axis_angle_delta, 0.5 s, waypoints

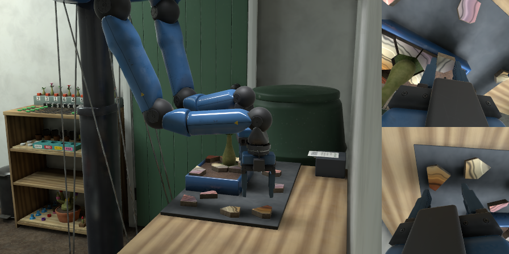R 546 -217 75, 0 -2 -100, -97 -24 0, 69. L 459 -16 112, 1 0 -100, 33 -95 0, 38. Base. Camera 782 -1490 546, -32 92 -20, 94 33 -1

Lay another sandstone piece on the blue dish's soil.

right position: 1.5 -1.6 -1.6; rotation: 0.12 0.01 -0.99 9.8
left position: -11.1 -0.9 -0.1; rotation: 0.00 0.01 1.00 40.4; gripper: 2.8
base: 0.0 0.0 0.0
